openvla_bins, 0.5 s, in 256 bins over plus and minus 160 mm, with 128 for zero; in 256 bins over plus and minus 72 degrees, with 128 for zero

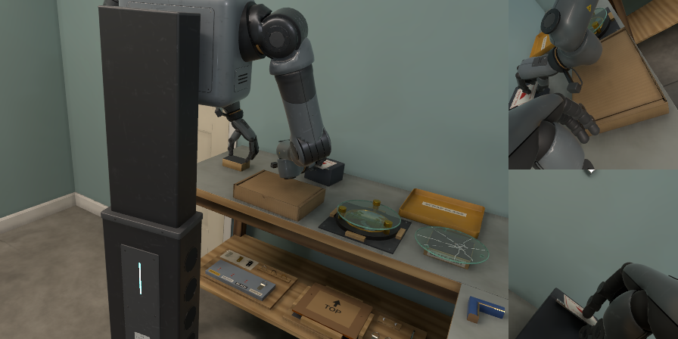R 243 -17 1575, 45 43 79, 48 -86 19, 1, tips 17 34 124, 25 59 125, 6 44 75, -13 40 67. L -54 -54 1507, -27 88 40, -93 -34 12, 50, tips 17 -14 124, 27 -80 124, 6 -80 125, -16 -80 121. Base. Camera 622, 7 -93 -36

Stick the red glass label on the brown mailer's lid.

128 128 128 128 128 128 0 128 133 126 127 121 126 128 128 127 128 128 127 128 128 128 128 128 128 131 128 128 128 128 128 128 128 128 128 128 128 128 128 128 128
